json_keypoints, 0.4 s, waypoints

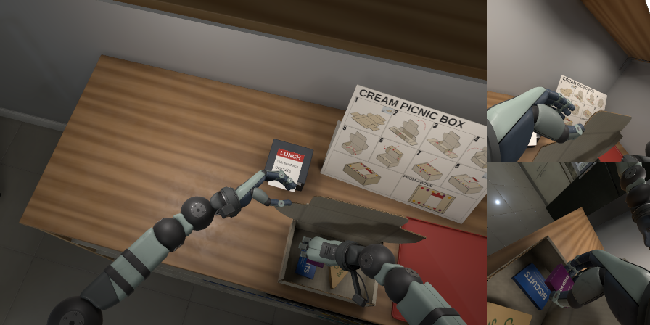R 537 11 976, 13 0 -99, 4 100 0, 37, tips 13 11 105, 18 61 105, 3 61 105, -11 60 102. L 620 116 1145, 0 -98 -17, -100 0 0, 27, tips 12 -20 104, 18 -59 105, 4 -59 105, -10 -59 102. Base. Camera 353 148 1952, 36 9 -93, 25 -97 0
{"right": {"points": [521.2, 10.9, 1094.6, 535.7, -18.0, 975.6, 538.1, 39.1, 975.7], "thumb": [13.4, 11.2, 104.6], "index": [17.9, 60.9, 105.4], "middle": [3.0, 60.9, 105.4], "ring": [-11.1, 60.0, 101.9]}, "left": {"points": [620.5, 234.3, 1165.7, 596.7, 116.2, 1144.8, 643.4, 116.0, 1144.8], "thumb": [12.2, -19.9, 104.3], "index": [17.5, -59.0, 105.4], "middle": [3.8, -59.3, 105.1], "ring": [-10.2, -59.5, 101.8]}, "base": [0.0, 0.0, 0.000]}

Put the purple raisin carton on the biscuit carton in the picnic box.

{"right": {"points": [520.6, 11.6, 1065.2, 535.4, -10.1, 946.2, 537.2, 32.4, 946.3], "thumb": [13.9, 23.3, 103.3], "index": [17.7, 54.1, 104.2], "middle": [3.2, 56.2, 104.2], "ring": [-11.2, 59.8, 101.9]}, "left": {"points": [620.7, 235.1, 1165.4, 596.9, 117.0, 1144.5, 643.5, 116.8, 1144.5], "thumb": [12.0, -19.8, 104.2], "index": [17.5, -58.9, 104.6], "middle": [3.8, -59.3, 105.2], "ring": [-10.2, -60.1, 101.9]}, "base": [0.1, 0.0, 0.000]}
